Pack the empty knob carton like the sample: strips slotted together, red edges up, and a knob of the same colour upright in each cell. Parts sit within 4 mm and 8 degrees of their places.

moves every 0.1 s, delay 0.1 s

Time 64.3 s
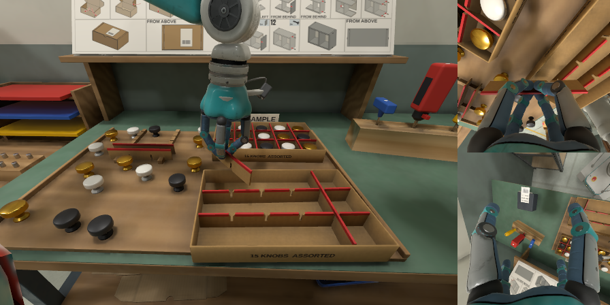C532 R569456305543590499428535560126t500427623i572500623m500572623r428500623e569415237 L494544326491600499598509482004t500509622i509500623m500492622r492500623e431463340 E537532

L534498475498516501500i491501495r509501495
L534497476498516501500t500494497i491502495r509501495
L533498476498516501500i491502495r509502495
L532499476498515501500i491502495r509502495
L527500480499511500500i491502495r509502495
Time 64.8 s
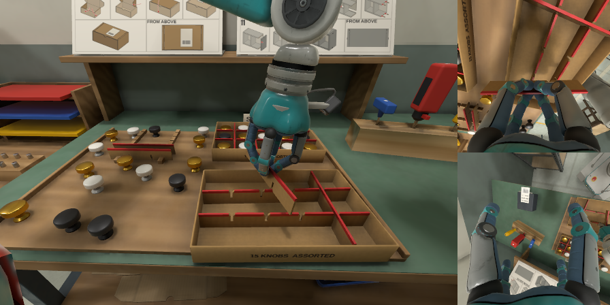C532 R572456302543590498429535561126t500427623i572500623m500572623r428500623e572416235 L516544311488599498587510452004t500509622i509500623m500492622r492500623e457467337 E537532

L519503485499507500500i491502495r509502495
L509506491500504500500i491502495r509502495
L502508496500502500500i491502495r509502495
L499506499i491502495r509502495
L499503500i491502495r509502495
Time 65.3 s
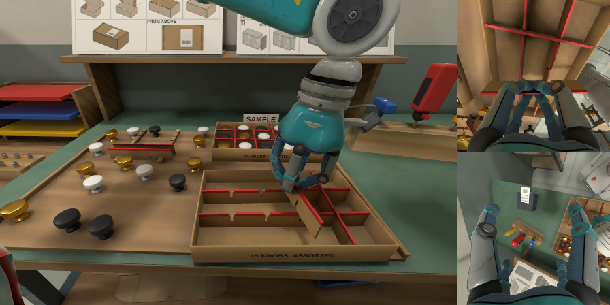C532 R572456302543590498429535561126t500427623i572500623m500572623r428500623e572416235 L523548306487599498582510443004t500509622i509500623m500492622r492500623e468471334 E537532

Li491502495r509502495
L499499499i491502495r509502495
Li491502495r509502495
Li491502495r509502495
L500499500500500499500i491502495r509502495
L506499499501500493500i491502495r509502495
L511498499503500487500i491502495r509502495
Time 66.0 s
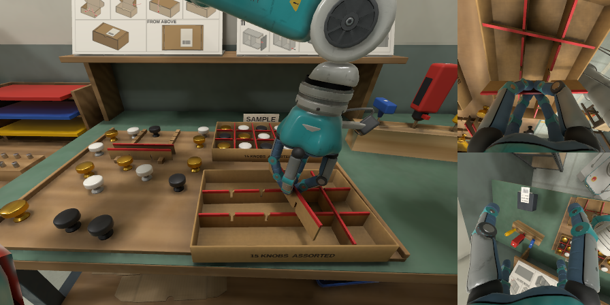C532 R572456302543590498429535561126t500427623i572500623m500572623r428500623e572416235 L523548306488599498582509443004t500509622i509500623m500492622r492500623e468471334 E537532

L508499499502500490500i491502495r509502495
L503502499i491502495r509502495
L501504499500501499500i491502495r509502495
L500505499500503500500i491502495r509502495
L499506499500507500500i491502495r509502495
